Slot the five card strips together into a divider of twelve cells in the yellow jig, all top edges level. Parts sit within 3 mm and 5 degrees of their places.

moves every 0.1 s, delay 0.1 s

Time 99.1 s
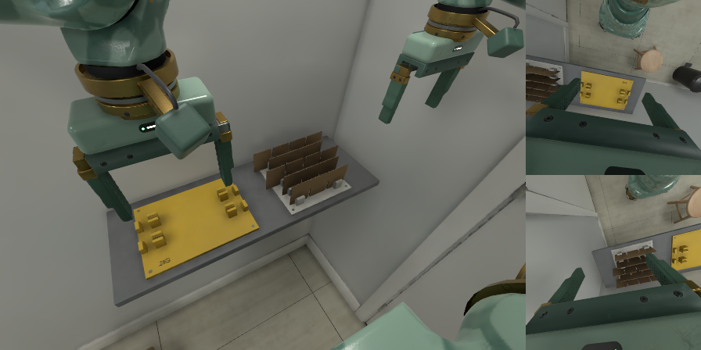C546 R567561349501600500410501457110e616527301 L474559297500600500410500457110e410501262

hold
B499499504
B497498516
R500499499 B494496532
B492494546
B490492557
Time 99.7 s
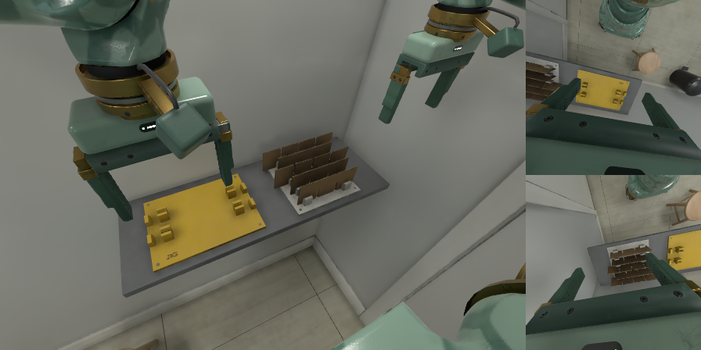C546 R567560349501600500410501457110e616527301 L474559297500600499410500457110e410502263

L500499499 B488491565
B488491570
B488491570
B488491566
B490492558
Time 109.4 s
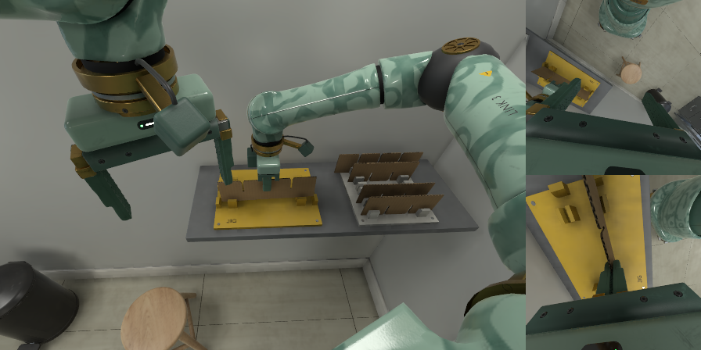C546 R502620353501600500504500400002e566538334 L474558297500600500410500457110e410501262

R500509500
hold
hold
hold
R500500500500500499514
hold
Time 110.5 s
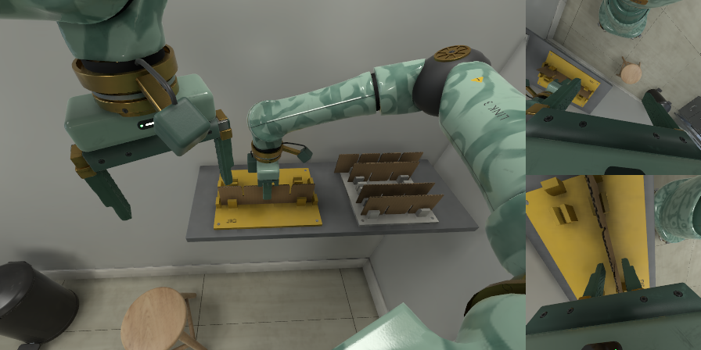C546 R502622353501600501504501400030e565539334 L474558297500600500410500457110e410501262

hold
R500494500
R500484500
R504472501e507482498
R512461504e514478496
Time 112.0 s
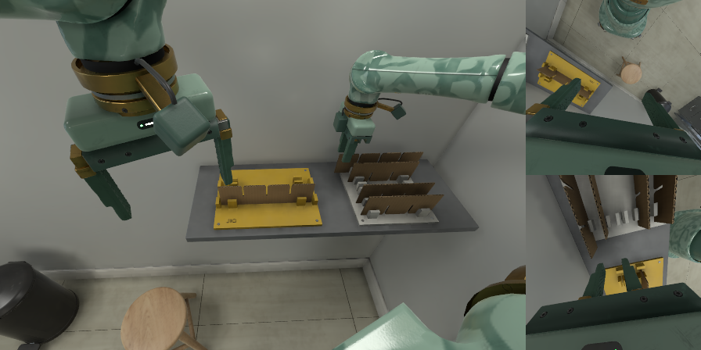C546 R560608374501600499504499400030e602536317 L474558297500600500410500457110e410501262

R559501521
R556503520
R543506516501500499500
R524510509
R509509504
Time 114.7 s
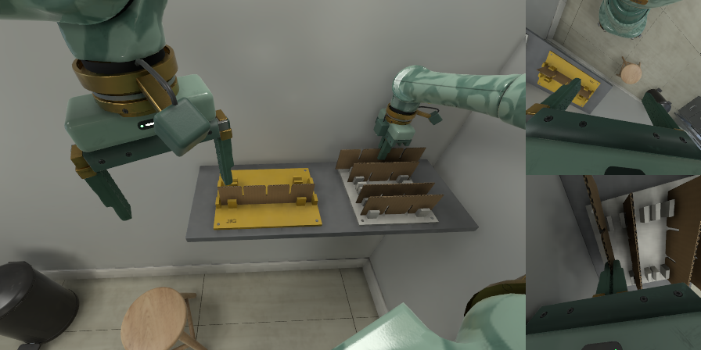C546 R587615384501600500504500400002e603540317 L474558297500600499410500457110e410501262

R476457498e500484500
R459465497
R446478495
R439489492
R437495489
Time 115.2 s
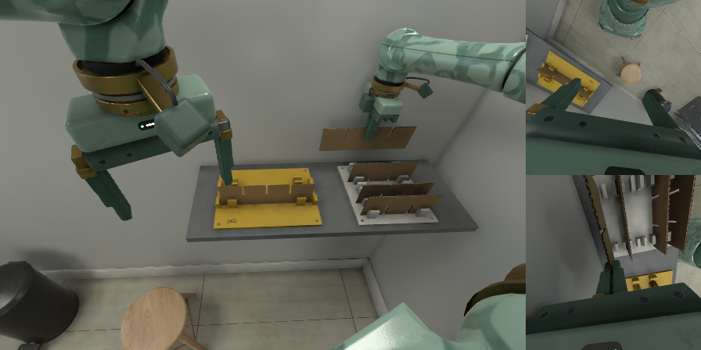C546 R564600382502600500504500400002e599534320 L474558297500600499410500457110e410501262

R438497487
R438498486e473492515
R438499486e468491516
R439500486e466494515
R439501485e463495514
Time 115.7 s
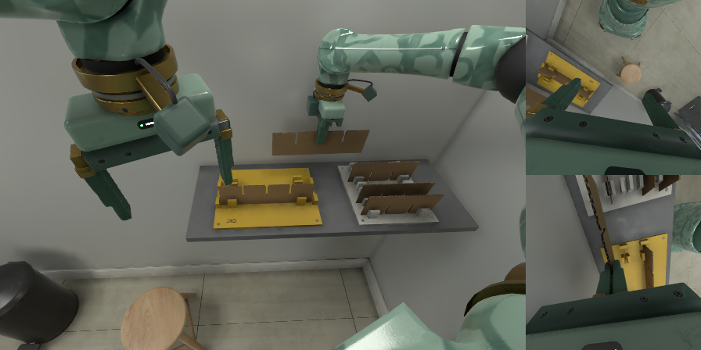C546 R531599376502600500504500400002e583530328 L474558297500600499410500457110e410501262

R439504485e459497513
R442508486e457502512
R453519489e463508509
R467528492
R483527496
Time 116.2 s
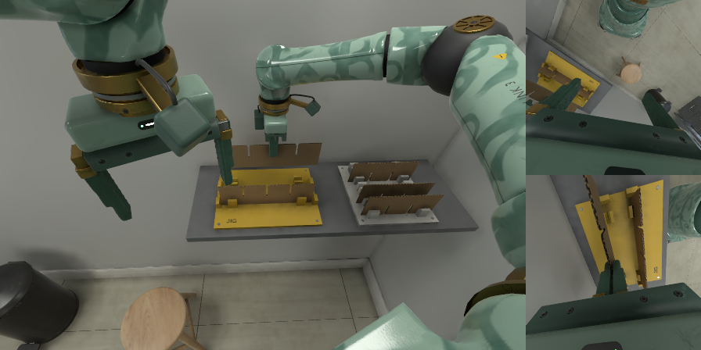C546 R504607369502600500504500400002e563532334 L474558297500600499410500457110e410501262

R495519499
R501510500
hold
hold
hold
R501507498
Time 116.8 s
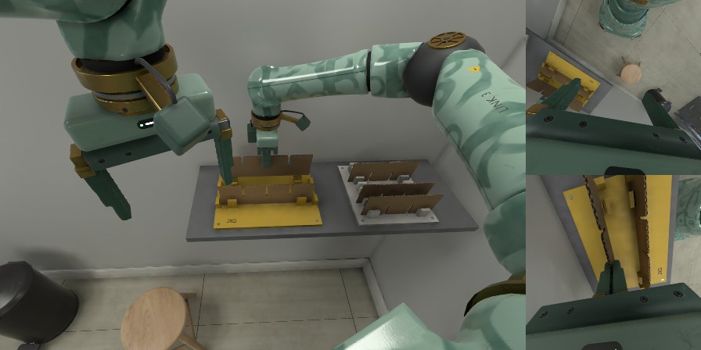C546 R502613369501600501504501400002e561535334 L474558297500600500410500457110e410501262

R501514497
R501518498
R500518499
R500516500
R500512500
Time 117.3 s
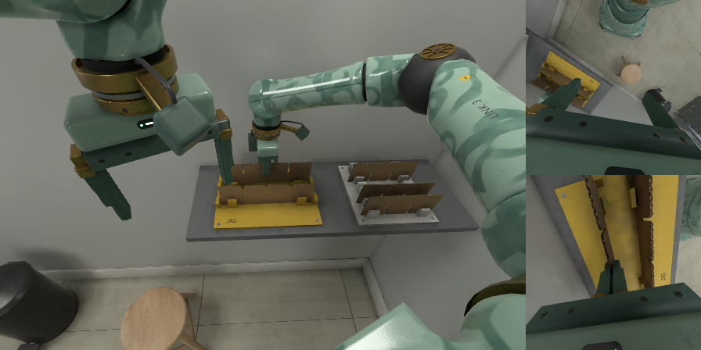C546 R502622368501600501504500400002e560540334 L474558297500600499410500457110e410501262

R501507499
R501503499
hold
R500501500499500500500
hold
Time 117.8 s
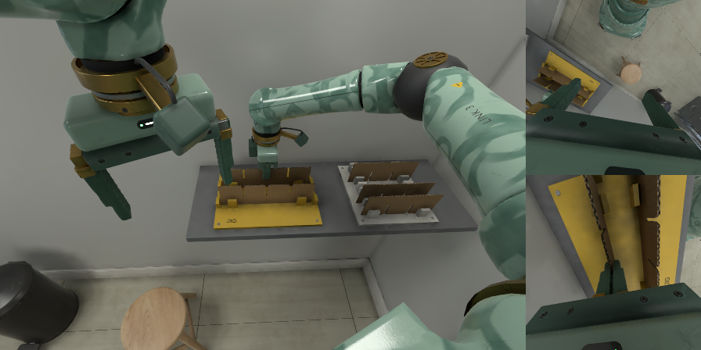C546 R502624369501600500504500400002e559541334 L474558297500600500410500457110e410501262

hold
R500500499500500500514
R501500499500500500528
hold
R500497500
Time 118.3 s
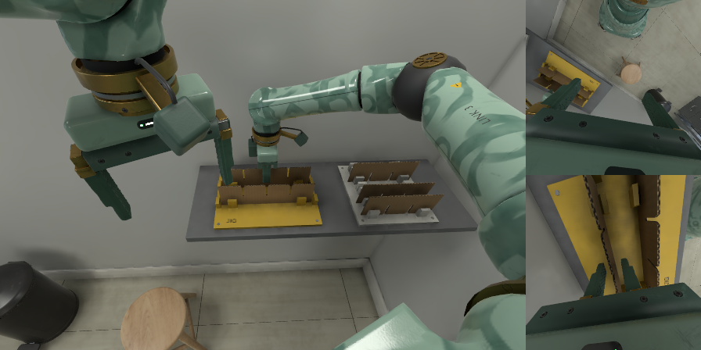C546 R502624368501600500504500400030e560541334 L474558297500600499410500457110e410501262

R500488500
R501477499
R508466497e513478498
R519461494e524473495
R538473489
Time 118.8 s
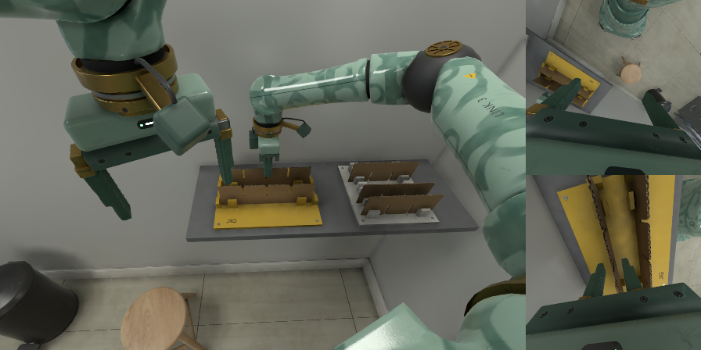C546 R505613368501600500504500400030e566533333 L474558297500600499410500457110e410501262

R555489484
R563498482
R564499482
R564499481
R564499481
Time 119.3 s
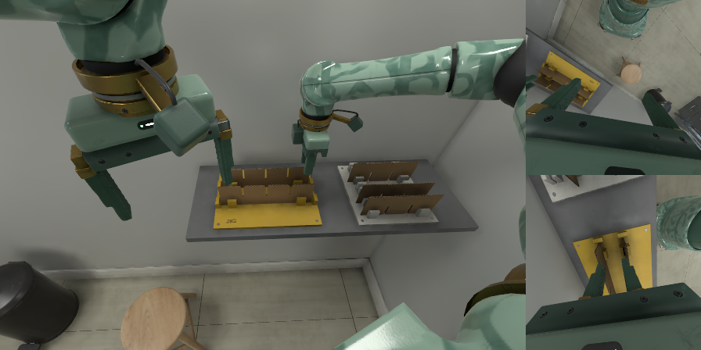C546 R534608359501600500504500400030e597533321 L474558297500600499410500457110e410501262

R564499481
R564499482
R564500482
R563501482
R560502482
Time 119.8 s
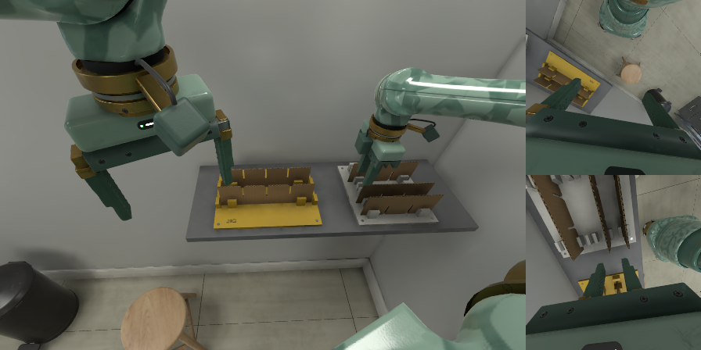C546 R568607350500600500504500400030e620541297 L474558297500600499410500457110e410501262

R554503484499500499500
R537507489
R519510495e504508487
R507507499
hold
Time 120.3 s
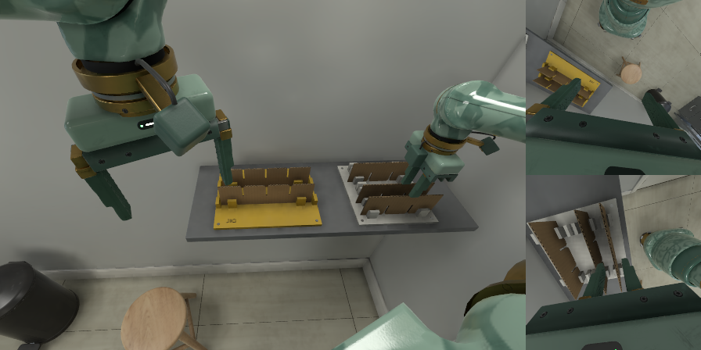C546 R588611344501600499504499400030e626546284 L474558297500600500410500457110e410501262

hold
R500500499
R499501499
R494505501
R490510502
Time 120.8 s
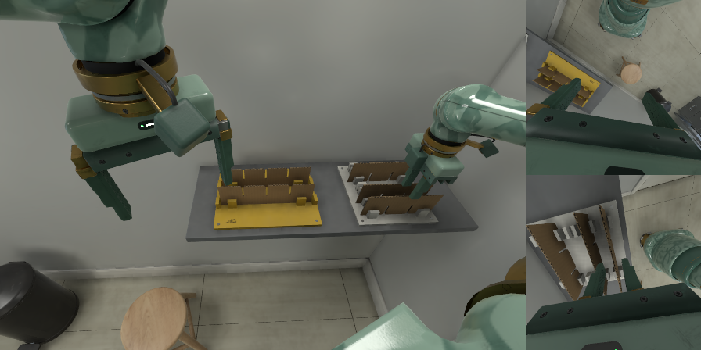C546 R587612344501600499504499400030e626545285 L474558297500600500410500457110e410501262

R492516502
R496521501
R499520500
R500515499
R500507499
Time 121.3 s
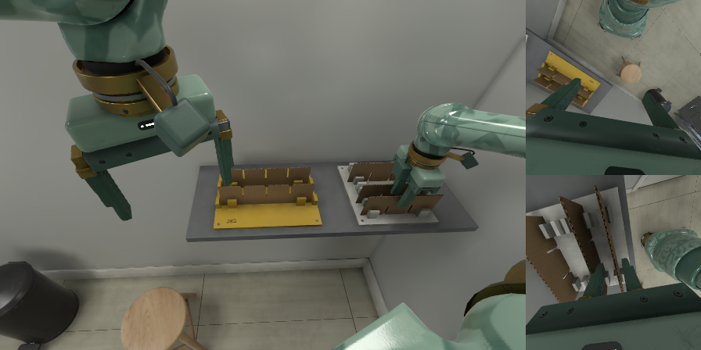C546 R585622345501600498504498400030e624544289 L474558297500600500410500457110e410501262

hold
R500499500
R500500500501500500470
hold
hold
